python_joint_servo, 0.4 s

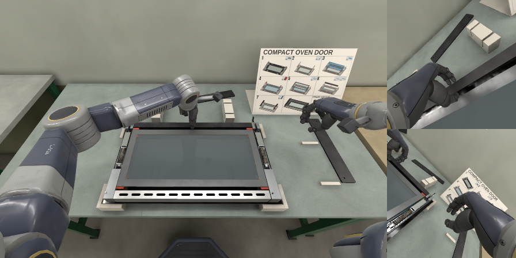R joints 94 81 -84 107 85 -52 -3, 466 -372 1031, 17 4 -99, 95 25 17, 17, tips 15 31 125, 24 63 125, 6 63 126, -10 40 66, -21 39 59. L joints 10 75 -86 66 54 -72 59, 586 3 901, -21 -1 -98, -98 1 21, 28, tips 15 -24 124, 24 -67 125, 6 -67 125, -10 -43 56, -22 -42 51. Torso joints 599. Base. Head 0 51. Camera 110 -2 1454, 62 0 -78, 0 -100 0
right.servo_j([1.644, 1.409, -1.461, 1.871, 1.490, -0.902, -0.060])
right.gripper.move(0.017)
right.move_thumb(0.015, 0.031, 0.125)
right.move_index(0.024, 0.063, 0.125)
right.move_middle(0.006, 0.063, 0.126)
right.move_ring(-0.010, 0.040, 0.066)
right.move_little(-0.021, 0.039, 0.059)
left.servo_j([0.179, 1.302, -1.507, 1.145, 0.942, -1.261, 1.024])
left.gripper.move(0.028)
left.move_thumb(0.015, -0.024, 0.124)
left.move_index(0.024, -0.067, 0.125)
left.move_middle(0.006, -0.067, 0.125)
left.move_ring(-0.010, -0.043, 0.056)
left.move_little(-0.022, -0.042, 0.051)
torso.move(0.599)
base.move(0.000, 0.000, 0.000)
head.move(-0.001, 0.895)

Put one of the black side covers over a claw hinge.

right.servo_j([1.642, 1.412, -1.457, 1.870, 1.494, -0.905, -0.059])
right.move_middle(0.006, 0.064, 0.126)
left.servo_j([0.184, 1.403, -1.457, 1.179, 1.020, -1.354, 1.006])
left.gripper.move(0.031)
left.move_thumb(0.015, -0.023, 0.124)
left.move_index(0.024, -0.069, 0.125)
left.move_middle(0.006, -0.070, 0.125)
left.move_ring(-0.010, -0.042, 0.061)
left.move_little(-0.021, -0.041, 0.055)
torso.move(0.598)
